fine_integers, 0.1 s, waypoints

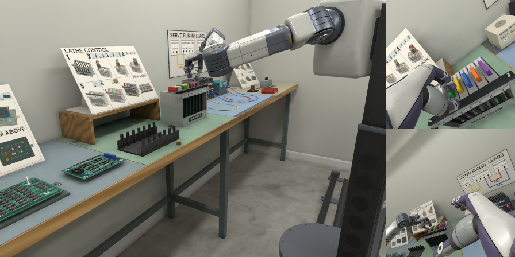R 470 -204 1233, 2 97 -23, 95 5 31, 96, tips 15 -12 123, 21 106 124, 4 106 125, -13 107 122, -28 104 102. L 642 304 1058, 14 5 -99, -93 -33 -14, 21, tips 15 -29 124, 24 -64 125, 6 -65 125, -10 -40 62, -22 -40 57. Base. Camera -468 1159 1216, 76 -58 -29, -61 -79 -1
46981,-20439,123264,-11943,-16327,-13162,9600,1494,-1206,12306,2111,10565,12424,395,10633,12532,-1255,10669,12163,-2814,10437,10222,64248,30355,105841,-24700,17406,-1277,2105,1488,-2883,12418,2355,-6442,12519,604,-6534,12540,-1008,-4043,6242,-2195,-4012,5697,0,0,0

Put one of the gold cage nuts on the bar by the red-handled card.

46940,-20449,123200,-11870,-16328,-13181,9600,1492,-1200,12307,2112,10562,12425,393,10631,12533,-1256,10666,12164,-2814,10434,10224,64235,30349,105836,-24756,17435,-1249,2790,1488,-1833,12618,2255,-7751,12769,554,-5534,11740,-1008,-4047,6441,-2089,-3973,5912,0,0,-2
